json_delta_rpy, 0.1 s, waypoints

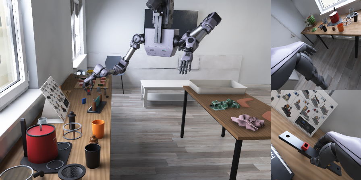R 470 -522 120, 0 1 -100, 60 -80 -1, 24, tips 14 26 124, 22 65 125, 5 66 125, -12 42 56, -28 39 51. L 517 347 406, 0 0 -100, -100 0 0, 96, tips 15 12 123, 26 -105 124, 5 -106 125, -16 -106 122, -40 -102 103. Base. Camera 2205 715 743, -88 -39 -28, -41 91 3

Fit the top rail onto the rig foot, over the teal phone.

{"right": {"position": {"x": 37.7, "y": 66.2, "z": 19.0}, "rotation": {"roll": 0.2, "pitch": 0.0, "yaw": -8.0}, "grip": 0.10, "thumb": {"thumb_x": 4.5, "thumb_y": 33.3, "thumb_z": -13.4}, "index": {"index_x": -1.0, "index_y": -17.7, "index_z": -6.0}, "middle": {"middle_x": 0.0, "middle_y": -15.9, "middle_z": -7.0}, "ring": {"ring_x": 0.1, "ring_y": 0.0, "ring_z": -0.1}, "little": {"little_x": 0.2, "little_y": 0.1, "little_z": -0.1}}, "left": {"position": {"x": 0.4, "y": -0.4, "z": -0.7}, "rotation": {"roll": -0.1, "pitch": 0.0, "yaw": 0.0}}, "base": {"forward": -0.3, "left": -0.1, "turn_left": 0.0}}
